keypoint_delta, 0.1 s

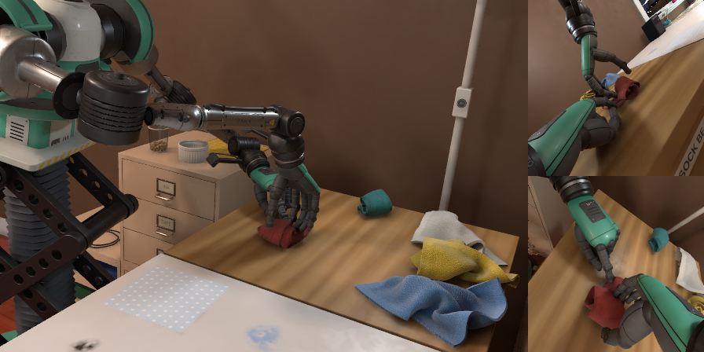R 66 453 1027, -21 94 -26, 64 33 69, 59, tips 15 10 124, 21 83 125, 4 84 125, -13 84 122, -28 86 110. L 59 507 1142, 23 90 -37, -49 44 76, 0, tips 33 -78 95, 28 -109 121, 5 -41 64, -10 -37 59, -22 -38 54. Base. Camera 670, 2 33 94, 100 -7 0

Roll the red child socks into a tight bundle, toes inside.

R487501485500511503530505536t500489500i500511500m500510500r500511500l500510497 L500500500t500499500i500500500m500500500r500500500l500500500 B500500500
